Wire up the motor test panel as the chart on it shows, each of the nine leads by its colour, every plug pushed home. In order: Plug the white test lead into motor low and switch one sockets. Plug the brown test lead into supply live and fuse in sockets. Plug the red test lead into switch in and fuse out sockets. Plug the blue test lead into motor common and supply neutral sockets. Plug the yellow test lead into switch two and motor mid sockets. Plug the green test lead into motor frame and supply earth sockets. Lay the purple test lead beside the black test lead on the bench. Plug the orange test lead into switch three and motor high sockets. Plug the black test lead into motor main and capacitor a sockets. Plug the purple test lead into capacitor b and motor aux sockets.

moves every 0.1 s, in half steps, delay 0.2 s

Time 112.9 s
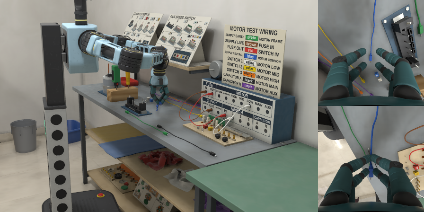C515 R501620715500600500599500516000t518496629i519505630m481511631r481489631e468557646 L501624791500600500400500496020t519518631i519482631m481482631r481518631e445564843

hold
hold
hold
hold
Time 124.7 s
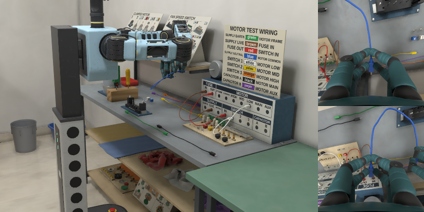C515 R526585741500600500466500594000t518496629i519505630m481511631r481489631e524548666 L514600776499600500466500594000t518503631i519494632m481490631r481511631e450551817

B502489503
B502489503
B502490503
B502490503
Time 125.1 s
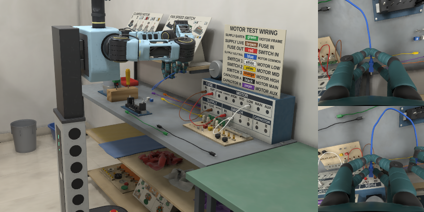C515 R528585738500600500465500594000t518496629i519505630m481511631r481489631e527548664 L515600773499600500465500594000t518503631i519494632m481490631r481511631e451551813

B502490503
B501490502
B501491502
B501492502
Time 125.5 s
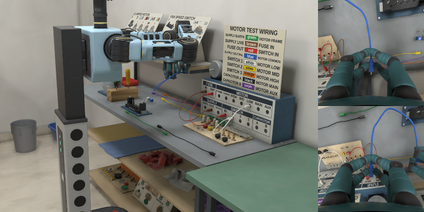C515 R531585735500600500464500593000t518496629i519505630m481511631r481489631e530548661 L517600770499600500464500593000t518503631i519494632m481490631r481511631e452551810

B502492503
B502493503
B501493502
B501494501
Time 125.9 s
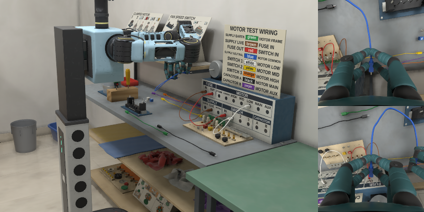C515 R532585733500600500464500593000t518496629i519505630m481511631r481489631e532548659 L518600768499600500463500593000t518503631i519494632m481490631r481511631e454551807

B501494501
B501495502
B500495502
B501496501
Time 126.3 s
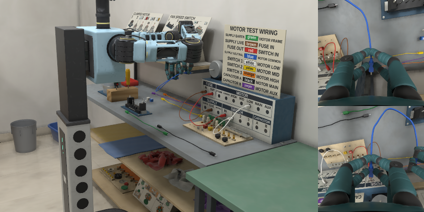C515 R534585731500600500463500593000t518496629i519505630m481511631r481489631e534548657 L520600766499600500463500593000t518503631i519494632m481490631r481511631e455551805

B501496501
hold
B500498501
hold
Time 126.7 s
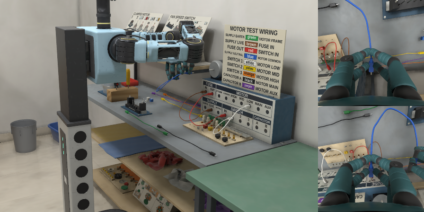C515 R535585730500600500463500593000t518496629i519505630m481511631r481489631e535548656 L520600765499600500462500593000t518503631i519494632m481490631r481511631e455551804

hold
B500495501
B500483504
B501467509
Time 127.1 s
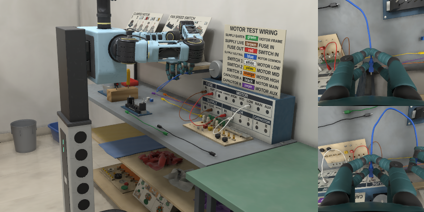C515 R535585730500600500463500593000t518496629i519505630m481511631r481489631e535548656 L521600765499600500462500593000t518503631i519494632m481490631r481511631e455551804

B502454513
B502448514
B502450513
B501458512
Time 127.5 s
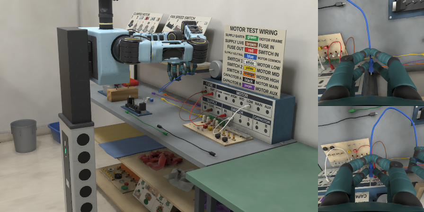C515 R539585723500600499461501592000t518496629i519505630m481511631r481489631e541548647 L524600757500600500460500592000t518503631i519494632m481490631r481511631e459551794

B501471508
hold
hold
B500501500
